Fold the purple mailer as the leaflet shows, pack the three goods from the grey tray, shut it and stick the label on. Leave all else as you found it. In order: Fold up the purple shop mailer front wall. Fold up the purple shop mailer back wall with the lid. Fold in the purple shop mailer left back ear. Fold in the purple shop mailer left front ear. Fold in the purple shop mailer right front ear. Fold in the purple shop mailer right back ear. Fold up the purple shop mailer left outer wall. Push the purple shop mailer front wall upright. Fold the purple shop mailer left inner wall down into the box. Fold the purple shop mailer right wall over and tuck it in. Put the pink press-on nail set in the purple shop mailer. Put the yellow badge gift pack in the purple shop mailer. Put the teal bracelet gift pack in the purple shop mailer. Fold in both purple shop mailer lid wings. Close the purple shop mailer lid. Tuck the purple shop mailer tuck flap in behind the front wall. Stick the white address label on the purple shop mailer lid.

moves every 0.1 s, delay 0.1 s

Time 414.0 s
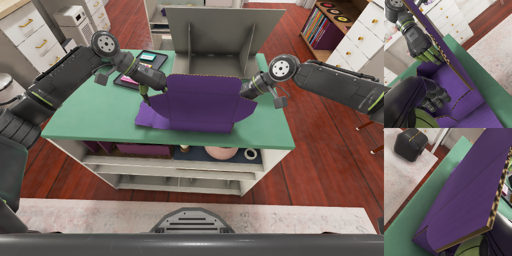C555 R536613345500600500400500508004t515537624i523555625m506555624r490543556l478542551e614559293 L474601351510599499401510509062t515491625i521414625m504415625r488414622l472412609e404574299 E500555

L477478501499499493500l500500501
L468487501499496489500
L459495501499495485500e476503477
L453500502500494483500
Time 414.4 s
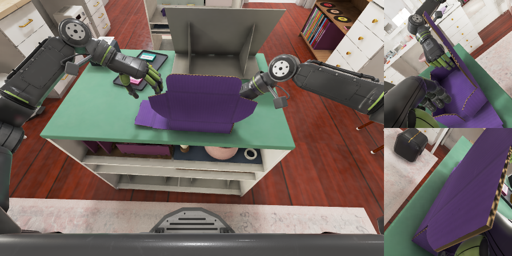C555 R536613345500600500400500508004t515537624i523555625m506555624r490543556l478542551e614559293 L463592352524597499403524505062t515491625i521414625m504415625r488414622l472411609e398572295 E500555

L451504502500494483500
L451505502499494483500
L462504502499495486500
L482502501
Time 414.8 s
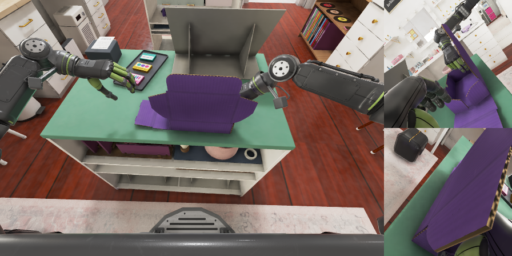C555 R537613345500600500400500508004t515537624i523555625m506555624r490543556l478542551e615559293 L443593353548588502412548496062t515492625i521414625m504415625r488414622l472412609e389576284 E500555

hold
hold
hold
hold
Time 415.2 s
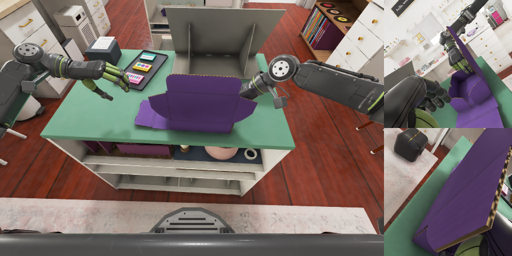C555 R536613345500600500400500508004t515537624i523555625m506555624r490543556l478542551e615559293 L441593353550586502414550495062t515492625i521414625m504415625r488414622l472412609e389577282 E500555

hold
Ri498488495 L502501499
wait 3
Lt500501500i500499500l500499499
Lt500505500i501494501m500497500r500506499
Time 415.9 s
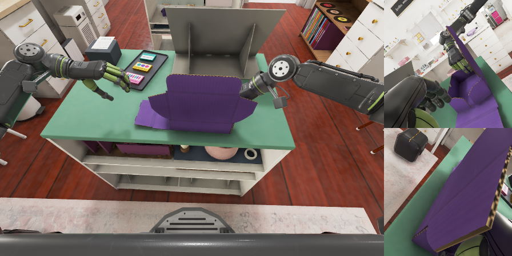C555 R536613345500600500400500508004t515537624i524555625m506555624r490543556l478542551e615559293 L441593353550587502414550495062t515492625i521414625m504415625r488414622l472412609e389577283 E500555

Lt500512500i501490501m501490501r501528489l502518500
Lt500517499i502484499m502483500r502544466l506543487
Lt500516498i502486498m502483499r502536450l506548464
Lr501517459l504528453
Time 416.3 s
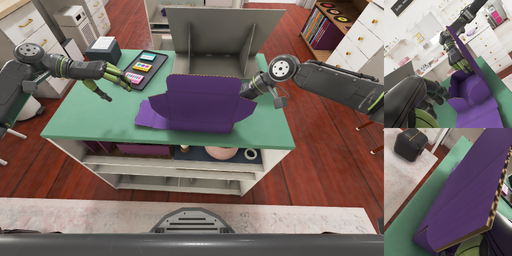C555 R536613345500600500400500508004t515537624i524555625m506555624r490543556l478542551e615559293 L441593353550587502414550495084t515503625i522403626m505405626r488444609l475433608e389577282 E500555

Lr501503482l501508468
hold
Lr500500498l501500498
Lr500500498l501500498
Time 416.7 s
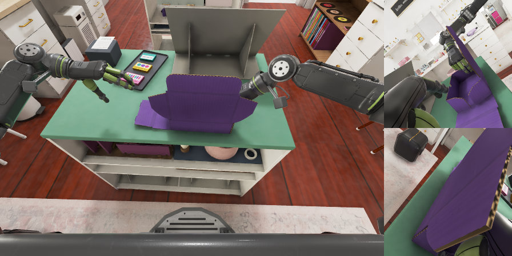C555 R537613345500600500400500508004t515537624i524555625m506555624r490543556l478542551e615559293 L441593353550587502414550495096t515512623i524394624m506394625r490461570l479462563e389577282 E500555

Lt500488501i500509501m500508500r500499496l500499496
Lt500483501i500514501m500513500
Lt500485501i500513501m500513501
Lt500487500i500511500m500513500
Lt500486500i500511500m500512500
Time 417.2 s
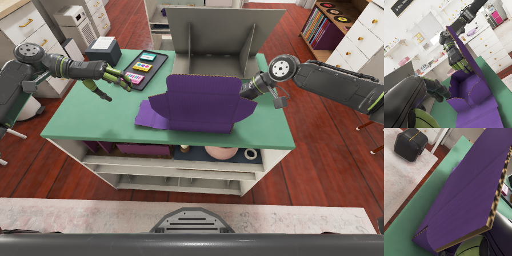C555 R537613345500600500400500508004t515537624i524555625m506555624r490543556l478542551e615559293 L441593353550587502414550495076t515497624i524407626m506406625r490460566l479461560e389577282 E500555

Lt500487500i500510500m500512500
Lt500489500i500511500m500512500
Lt500491500i500512500m500512500
Lt500491500i500512500m500512500
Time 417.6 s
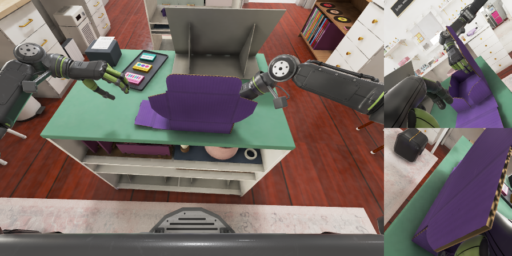C555 R536613345500600500400500508004t515537624i524555625m506555624r490543556l478542551e615559293 L441593353550587502414550495047t515483624i524420626m506421625r490460566l479461559e389577282 E500555

Lt500491500m500510500
Lt500498500i500506500m500505500
Lt500497500i500504500m500503500
Lt500497499i500504499m500502499
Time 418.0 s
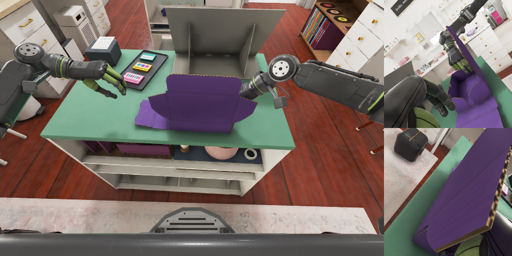C555 R536613345500600500400500508004t515537624i524555625m506555624r490543556l478542551e615559293 L441593353550587502414550495025t515473624i524432626m506434625r490460566l479461559e389577282 E500555

Lt501487497i499507498m500507498r500500498l500500498
Lt500496499i500503499m500502499r500500499l501500500
Lt501490498i499505499m500505499r500500498l500499498
Lt500506502i501496501m500497502r500500501l500500501
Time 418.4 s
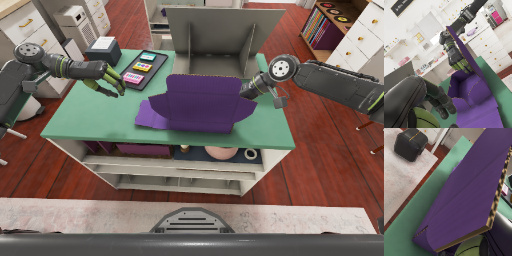C555 R536613345500600500400500508004t515537624i524555625m506555624r490543556l478542551e615559293 L441593353550587502414550495012t515465623i523439624m506438624r490460565l479461558e389577282 E500555

hold
Li501496501m500496501r500500502
hold
hold
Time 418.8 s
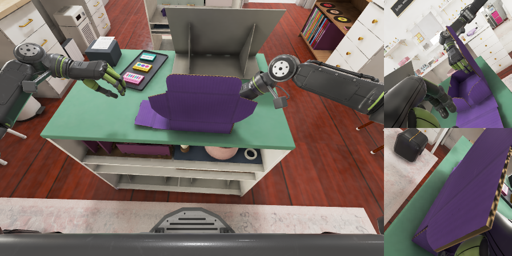C555 R537613345500600500400500508004t515537624i524555625m506555624r490543556l478542551e615559293 L441593353550587502414550495020t515470624i524435625m506436625r490460566l478461559e389577282 E500555

R502501499500500504500 L500502498500499499500
R504501499501500509500 L500503497
R506501499501500511500 L500504496500499498500
R506501499501500511500 L500503496
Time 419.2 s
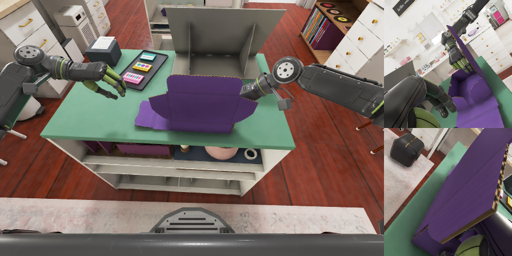C555 R537613344492600501401492508003t515537623i524555625m506556625r490543556l478542551e616561291 L441594353551586503414551495021t515471625i524435625m506435625r490460566l478461559e388577281 E500555

R505502499501500511500 L500505496501499498500
R504502499501500511500 L501506496501499497500
R505502499500500511500 L502510497500500496500
R505502499500500511500 L504513498500500494500
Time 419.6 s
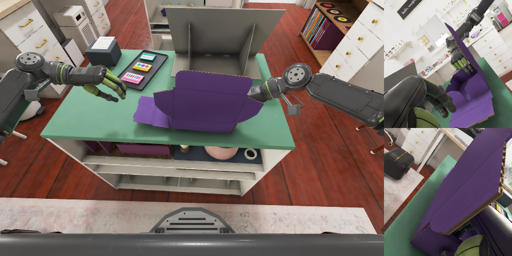C555 R539613345476597502403476508003t515537623i524556625m506556625r490543556l478542551e619565286 L441596352554584504416555494021t515471625i524435625m506435625r490460566l478461559e387579279 E500555

R504502499501500510500 L506515499500500493500
R504503499501500510500 L507516499501500493500
R503503499500499508500 L511516498501501493500e505509499
R502502499500500506500t503524489m499487493 L515514498500501493500
